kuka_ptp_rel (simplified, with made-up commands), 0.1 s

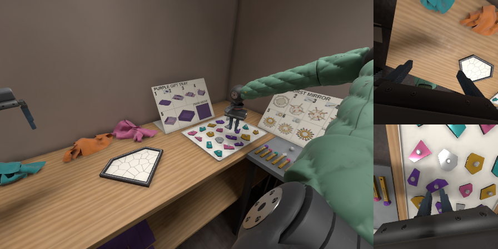R joints 24 114 -50 101 -71 63 -106, 464 -848 74, 0 1 -100, 99 13 0, 20. L joints 105 25 -89 92 -77 96 -112, 788 -9 295, 0 0 -100, 0 -100 0, 110. Torso joints 546. Base. Camera 121 -73 551, 59 -64 -49, -74 -68 0

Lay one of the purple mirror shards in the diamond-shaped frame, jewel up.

R: PTP_REL {A1 -0.21, A2 -0.36, A3 -0.26, A4 -0.08, A5 -0.30, A6 -0.46, A7 0.11}
